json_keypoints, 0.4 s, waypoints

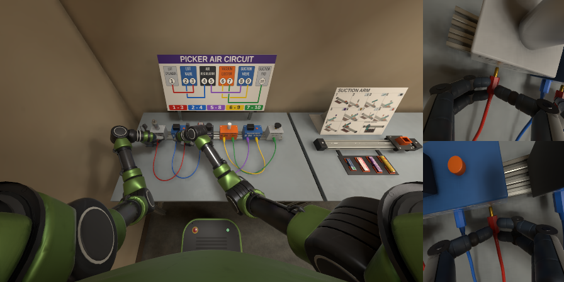R 593 168 35, 30 13 -95, -9 -98 -16, 5, tips 0 -10 126, 12 13 132, -12 12 131. L 594 331 35, 31 -23 -92, 17 -94 29, 6, tips 0 9 127, 12 -13 132, -12 -14 131. Base. Head 0 56. Camera 107 2 773, 56 0 -83, 0 -100 0
{"right": {"points": [557.1, 152.6, 148.3, 593.7, 180.4, 36.8, 591.4, 155.8, 32.7], "thumb": [0.0, -9.6, 126.3], "index": [11.5, 13.1, 131.7], "middle": [-11.5, 12.1, 130.7]}, "left": {"points": [557.3, 358.0, 146.2, 596.6, 318.8, 39.0, 592.4, 343.0, 31.7], "thumb": [0.0, 9.4, 126.6], "index": [11.5, -12.9, 131.8], "middle": [-11.5, -13.8, 130.7]}, "base": [0.0, 0.0, 0.000], "head": [0.000, 0.971]}

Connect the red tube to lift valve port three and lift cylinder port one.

{"right": {"points": [574.4, 152.8, 149.4, 610.9, 178.2, 37.5, 609.1, 158.5, 34.2], "thumb": [0.0, 1.6, 120.2], "index": [11.5, -0.7, 123.8], "middle": [-11.5, 1.8, 125.1]}, "left": {"points": [573.9, 357.6, 146.9, 613.1, 321.1, 39.0, 609.8, 340.0, 33.3], "thumb": [0.0, -0.9, 120.3], "index": [11.5, -0.1, 124.6], "middle": [-11.5, -2.9, 125.3]}, "base": [0.0, -0.1, 0.000]}
